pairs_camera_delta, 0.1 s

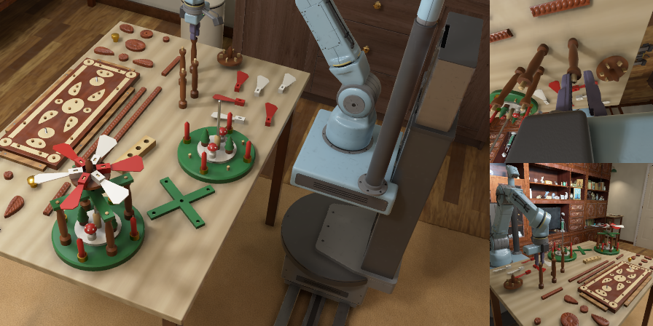R -164 -410 1881, -8 72 69, 35 -63 70, 18. Base. Camera 1163, 8 -72 -69

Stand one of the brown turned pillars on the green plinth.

position x=+0 y=+0 z=+0 grip=-18 | base forward=+0 left=+0 turn_left=+0.0
